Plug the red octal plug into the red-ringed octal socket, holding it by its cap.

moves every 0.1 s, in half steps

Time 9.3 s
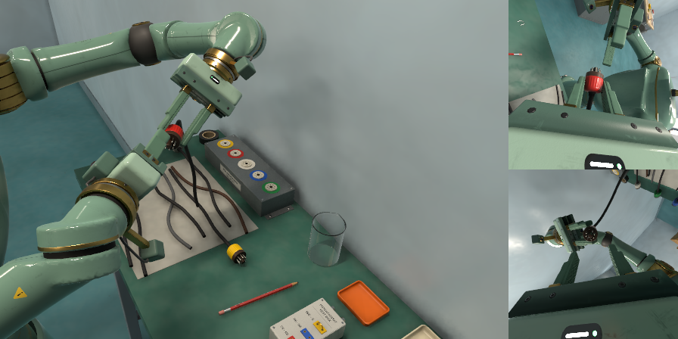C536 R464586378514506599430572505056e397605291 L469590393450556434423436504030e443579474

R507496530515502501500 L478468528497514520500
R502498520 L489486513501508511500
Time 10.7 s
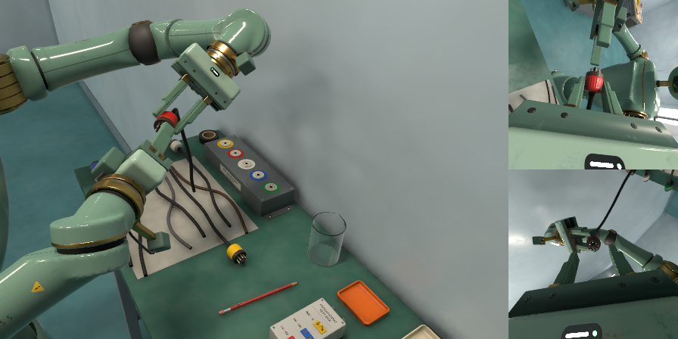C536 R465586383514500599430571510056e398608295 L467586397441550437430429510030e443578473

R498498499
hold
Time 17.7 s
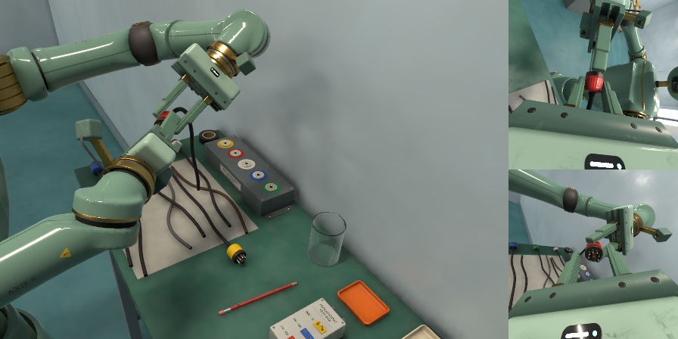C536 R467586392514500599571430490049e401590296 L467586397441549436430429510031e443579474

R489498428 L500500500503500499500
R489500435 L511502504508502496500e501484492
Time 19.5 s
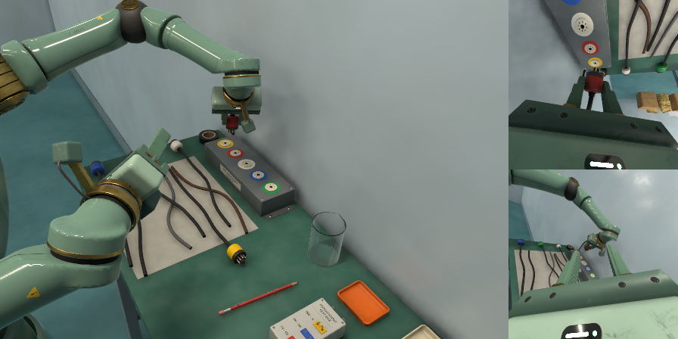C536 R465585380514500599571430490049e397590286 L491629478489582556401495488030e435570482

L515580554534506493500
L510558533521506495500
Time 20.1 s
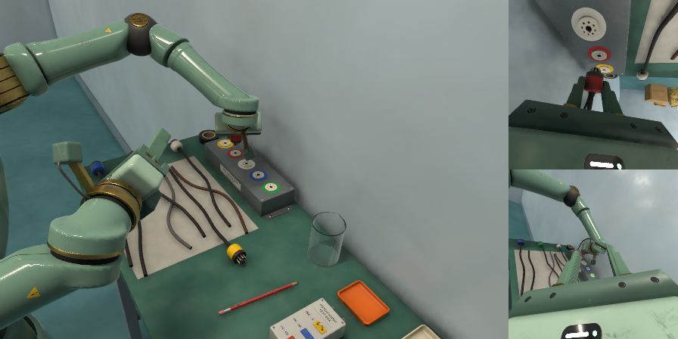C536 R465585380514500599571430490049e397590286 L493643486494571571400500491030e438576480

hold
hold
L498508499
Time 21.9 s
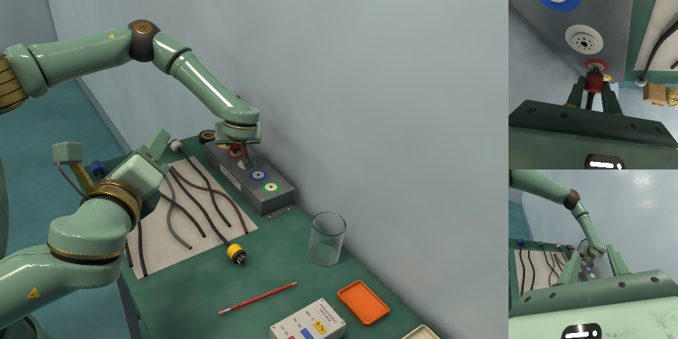C536 R465585380514500599571430490049e397590286 L493650486492570571401500489030e440579479

L500510500
hold
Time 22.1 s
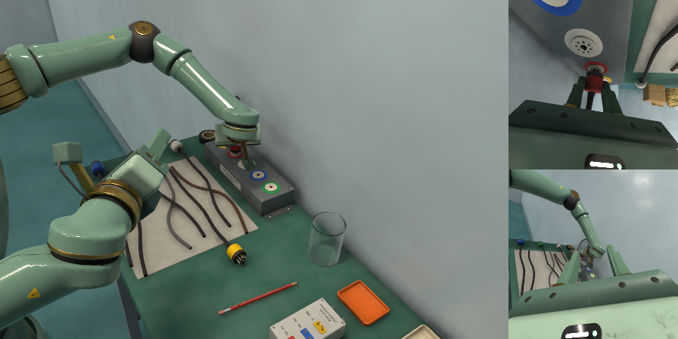C536 R465585380514500599571430490049e397590286 L493651486492570571401500489030e440580479

hold
hold
L497506501
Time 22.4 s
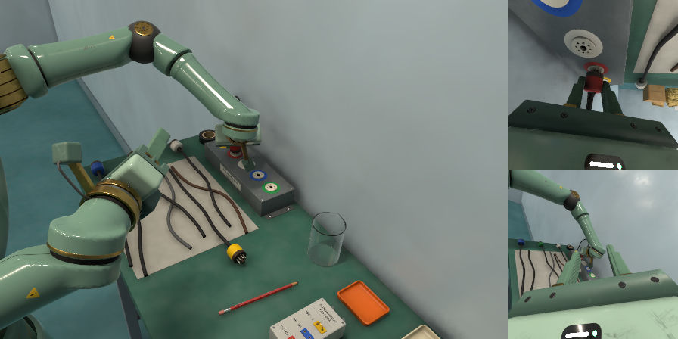C536 R465585380514500599571430490049e397590286 L493651486492570571401500489030e440580479

L497510501
L497514503497500501500
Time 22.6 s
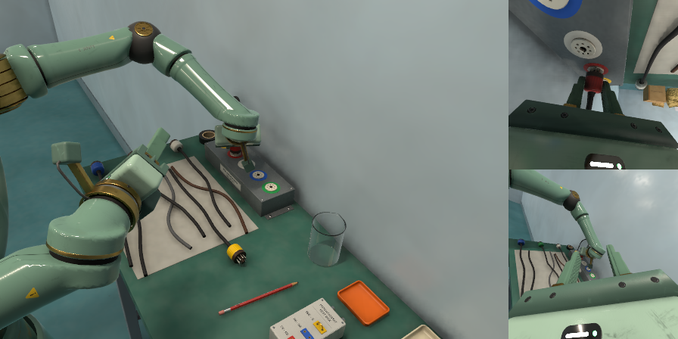C536 R465585380514500599571430490049e397590286 L493651486493570571401500489030e440580479

L497518503
L496522505497500503500
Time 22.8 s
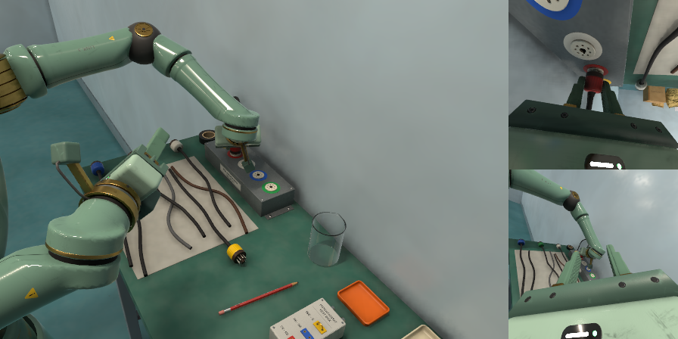C536 R464585380514500599571430490049e397590286 L493652486493570571401500489030e440581479

L496526505
L495530507495500502500
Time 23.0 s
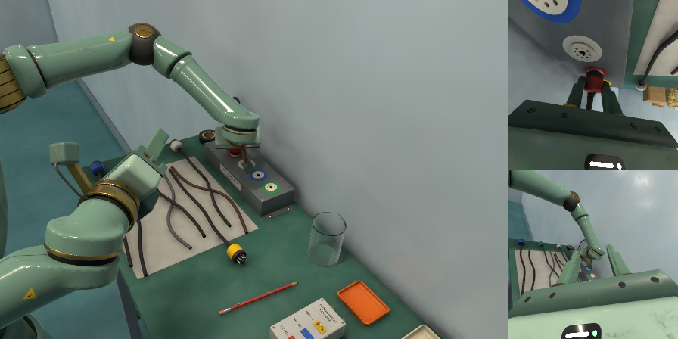C536 R464585380514500599571430490049e397590286 L493653486493570571401500489030e441581478

L495528507
L495526507
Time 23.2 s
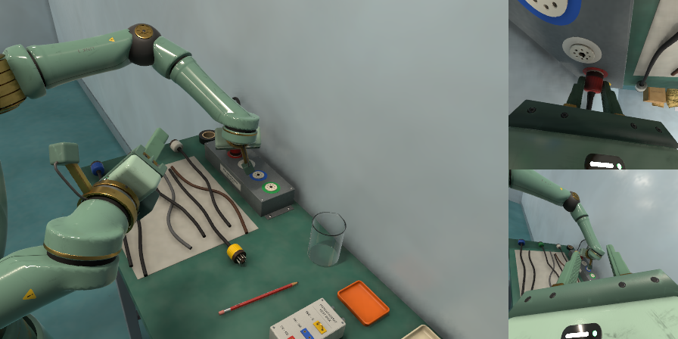C536 R464585380514500599571430490049e397590286 L493653486493570571401500489030e441581478

L495526507494500504500
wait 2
L495520507495500502500
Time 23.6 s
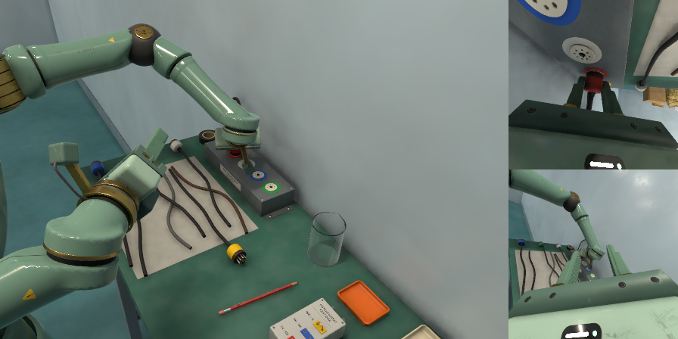C536 R464585380514500599571430490049e397590286 L493653486493570571401500489030e441582478

L496514505
L497508503497500501500
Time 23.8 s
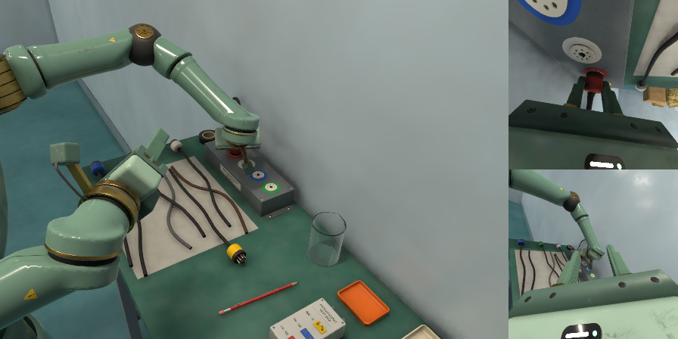C536 R464585380514500599571430490049e397590286 L493653486493570571401500489030e441581478

L497502501
L498498499500500500500
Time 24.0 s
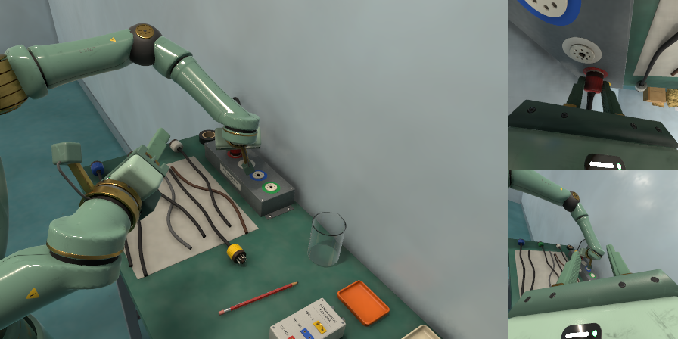C536 R465586380514500599571430490049e397590286 L493653486493570571401500489030e441581478

L498496499
hold
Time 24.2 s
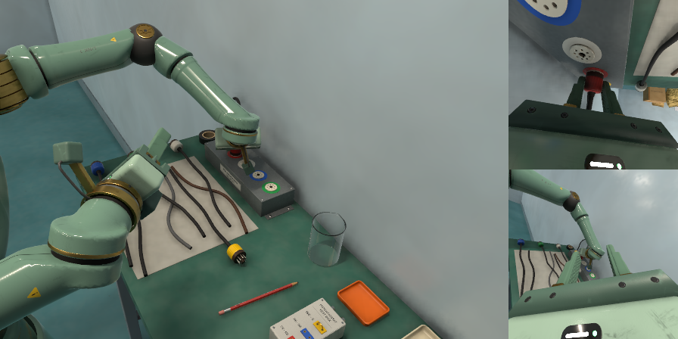C536 R465585380514500599571430490049e397590286 L493653486493570571401500489030e441581478

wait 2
L498494499
L498492499
hold
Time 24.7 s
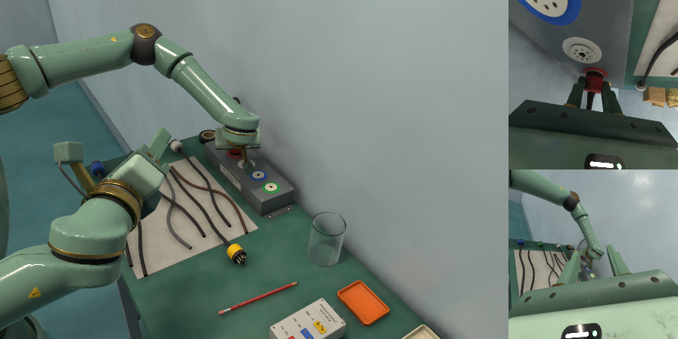C536 R465586380514500599571430490049e397590286 L493653486492570571401500489030e440581478

hold
hold
L498494499502500501522
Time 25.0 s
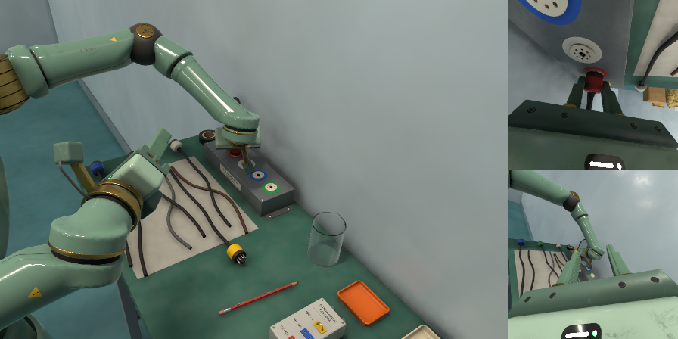C536 R465586380514500599571430490049e397590286 L493653486492570571401500489030e440581479

hold
L499494497
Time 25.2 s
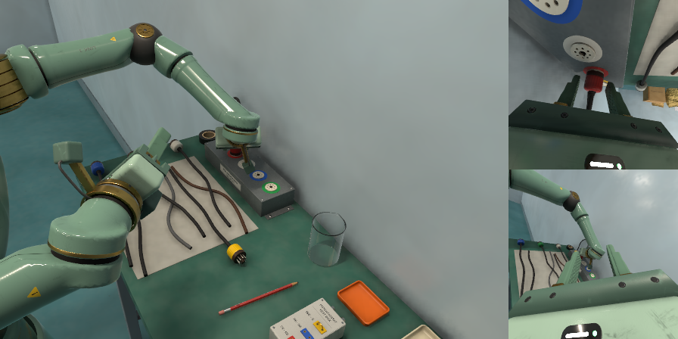C536 R465585380514500599571430490049e397590286 L493652486492570571401500489052e441581478

L498498495500500500500
L499492485
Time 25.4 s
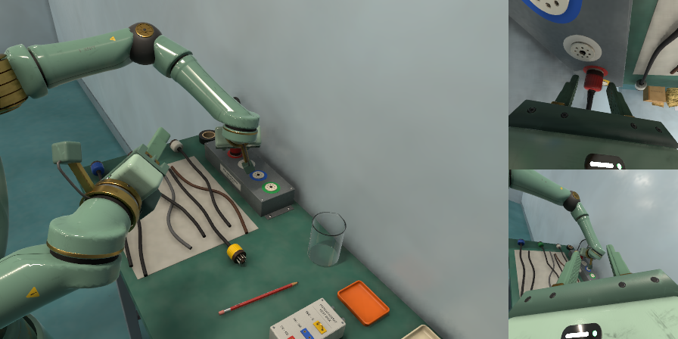C536 R465585380514500599571430490049e397590286 L493652486492570571401500489052e441581478

L501484473
L502474456
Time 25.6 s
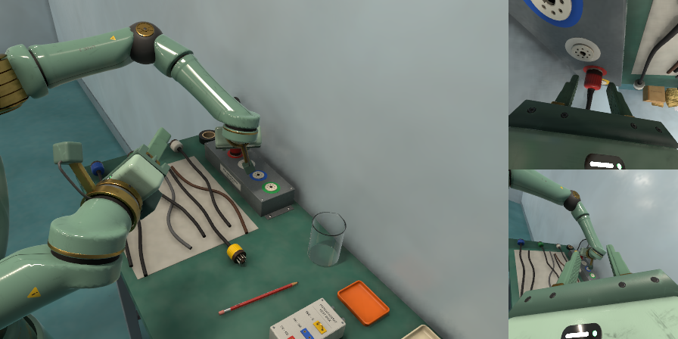C536 R465585380514500599571430490049e397590286 L493651483492570571401500489052e441580477

L504466444
L504462440
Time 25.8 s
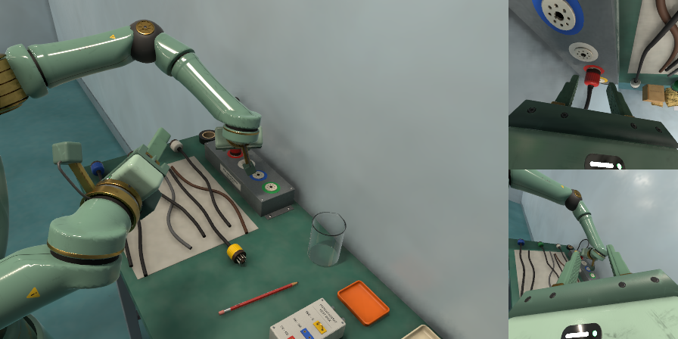C536 R465585380514500599571430490049e397590286 L494647477493570571401500489052e443578474

L503464444
L502474458
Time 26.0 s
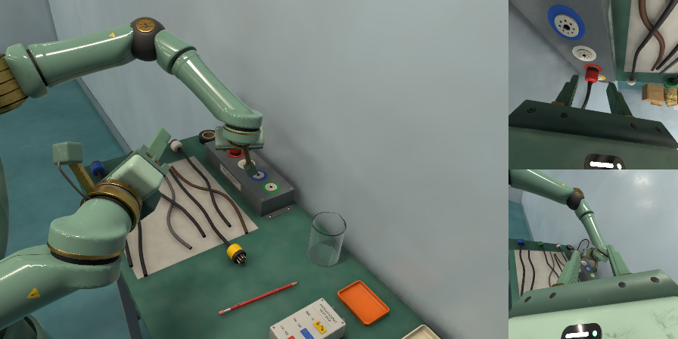C536 R465585380514500599571430490049e397590286 L494644473493570571401500489052e445575471

L501484473
L500492487
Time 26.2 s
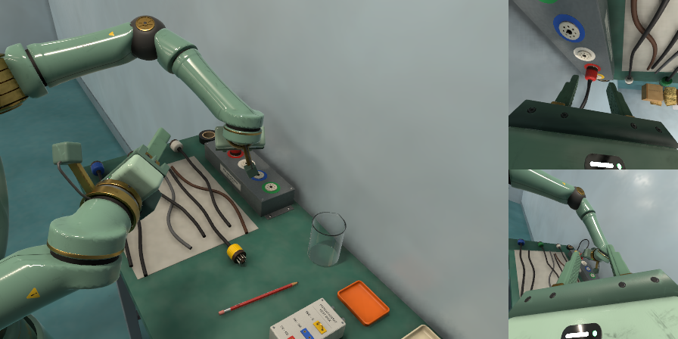C536 R465585380514500599571430490049e397590286 L494642468492570571401500489052e445574469

hold
hold
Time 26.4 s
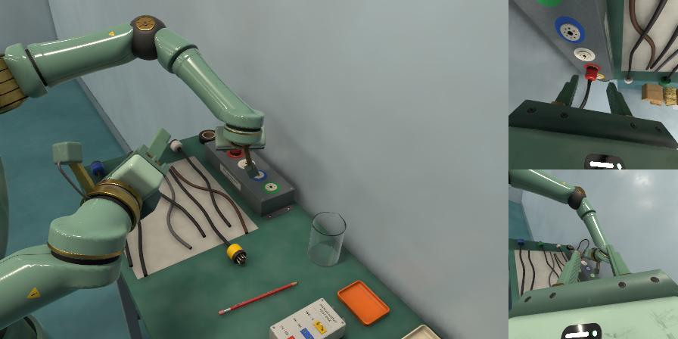C536 R465585380514500599571430490049e397590286 L494641468492570571401500489052e446574468

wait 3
L500502500
hold
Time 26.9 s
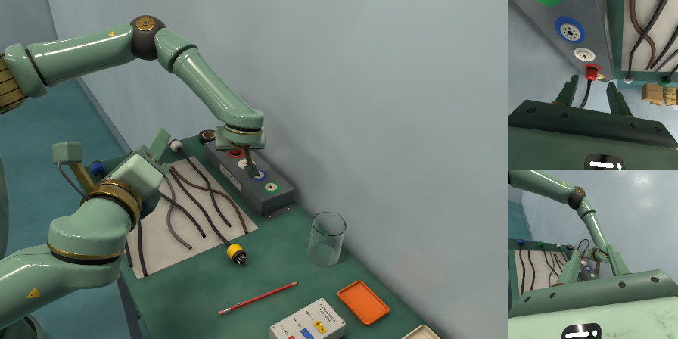C536 R465585380514500599571430490049e397590286 L494642468492570571401500489052e446574468

hold
L499498502
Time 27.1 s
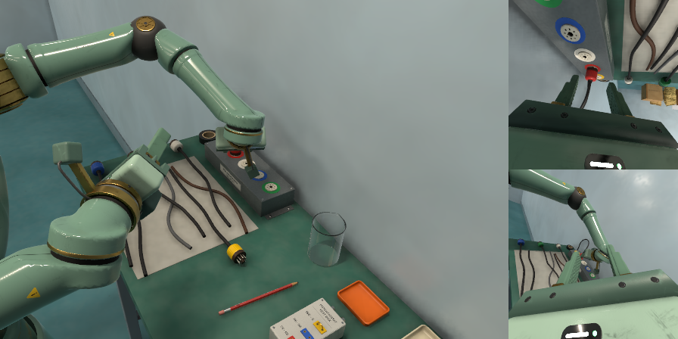C536 R465586380514500599571430490049e397590286 L495642468492570571401500489052e446574468

hold
hold
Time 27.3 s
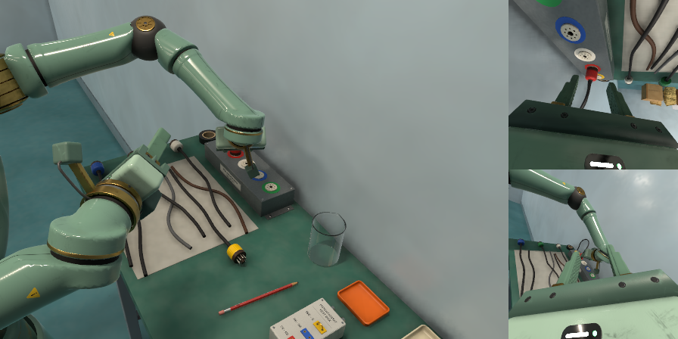C536 R465585380514500599571430490049e397590286 L495642468492570571401500489052e446574468

hold
hold
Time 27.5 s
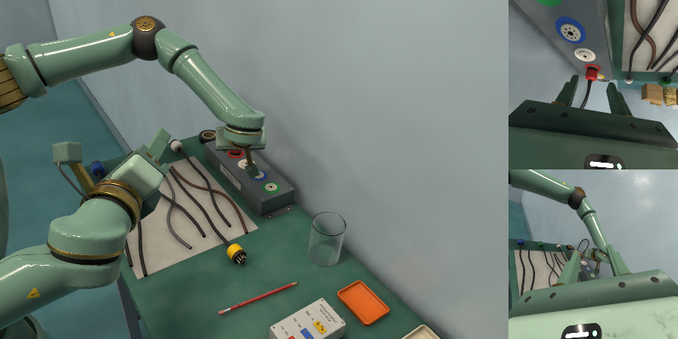C536 R465585380514500599571430490049e397590286 L495642468492570571401500489052e446574468

hold
hold
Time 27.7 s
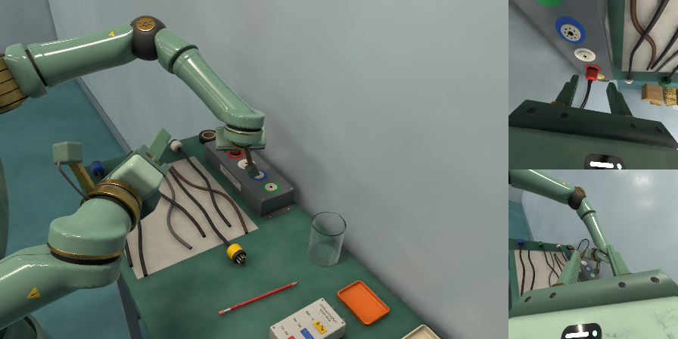C536 R465585380514500599571430490049e397590286 L495642468492570571401500489052e446574468

done
